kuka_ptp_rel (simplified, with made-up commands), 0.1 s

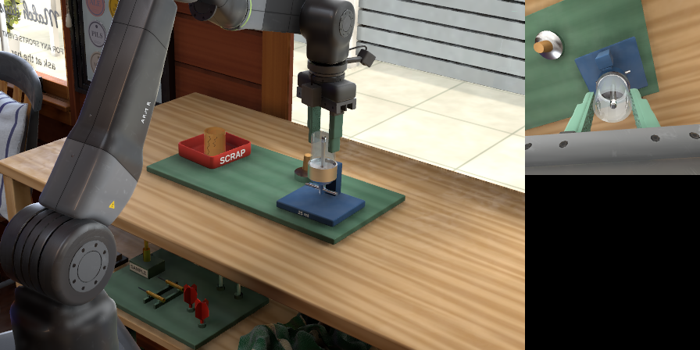R joints -26 41 64 0 75 -162, 612 199 151, 0 0 -100, 15 -99 0, 45. Torso joints 437. Base. Camera -195 -1047 754, 44 80 -41, 88 -47 1

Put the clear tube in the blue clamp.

PTP_REL {A1 0.11, A2 0.22, A3 0.18, A4 0.00, A5 -0.39, A6 -0.10}
GRIP(34.9)
